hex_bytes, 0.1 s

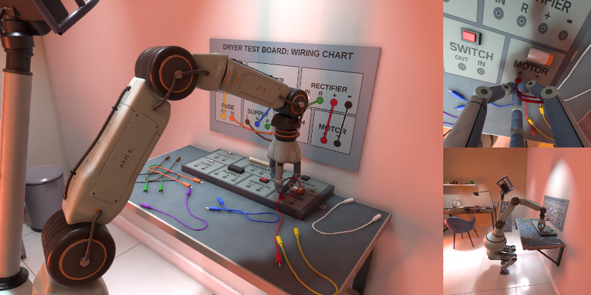R 176 440 820, 0 100 -1, 58 0 -82, 4, tips 0 -10 145, 9 5 145, -9 5 145. Base. Camera 505, 0 36 93, 100 -1 0

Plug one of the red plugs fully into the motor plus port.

80080A7F1800800800D968008008008188097F8800800800800800800
